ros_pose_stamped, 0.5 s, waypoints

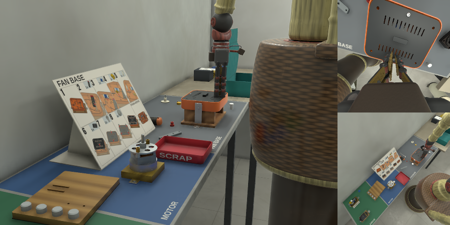R 422 -279 118, -1 0 -100, 49 -87 -1, 7. Base. Camera -88 995 414, 49 -83 -27, -86 -51 0
pose: {position: {x: 0.4220, y: -0.2792, z: 0.1180}, orientation: {x: -0.968, y: -0.252, z: 0.003, w: 0.002}}
gripper: {position: 0.0073}
base: {forward: 0.0000, left: 0.0000, turn_left: 0.000}

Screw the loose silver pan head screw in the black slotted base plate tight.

pose: {position: {x: 0.4228, y: -0.2840, z: 0.1172}, orientation: {x: -0.987, y: 0.163, z: 0.000, w: 0.001}}
gripper: {position: 0.0004}
